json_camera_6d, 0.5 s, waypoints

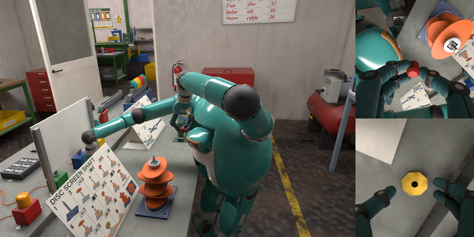R -438 313 1266, 4 93 37, -96 13 -24, 59, tips 0 -39 145, 12 37 147, -12 38 146. L 18 42 1002, -6 78 62, -95 15 -27, 11, tips 0 14 145, 12 -15 146, -12 -13 146. Base. Camera 1580, -4 -92 -38
{"right": {"position": [-0.438, 0.313, 1.266], "rotation": [0.269, 0.348, -0.898, -0.963, 0.133, -0.236], "gripper": 0.059, "thumb": [0.000, -0.039, 0.145], "index": [0.012, 0.037, 0.147], "middle": [-0.012, 0.038, 0.146]}, "left": {"position": [0.018, 0.042, 1.002], "rotation": [0.304, 0.607, -0.734, -0.951, 0.147, -0.272], "gripper": 0.011, "thumb": [0.000, 0.014, 0.145], "index": [0.012, -0.015, 0.146], "middle": [-0.012, -0.013, 0.146]}, "base": [0.000, 0.000, 0.000]}

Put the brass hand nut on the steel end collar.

{"right": {"position": [-0.438, 0.334, 1.274], "rotation": [0.269, 0.345, -0.899, -0.963, 0.131, -0.237], "gripper": 0.060, "thumb": [0.000, -0.040, 0.145], "index": [0.012, 0.037, 0.147], "middle": [-0.012, 0.038, 0.146]}, "left": {"position": [0.018, 0.042, 1.002], "rotation": [0.304, 0.607, -0.734, -0.951, 0.147, -0.272], "gripper": 0.000, "thumb": [0.000, 0.000, 0.140], "index": [0.012, -0.002, 0.141], "middle": [-0.012, -0.002, 0.142]}, "base": [0.000, 0.000, 0.000]}
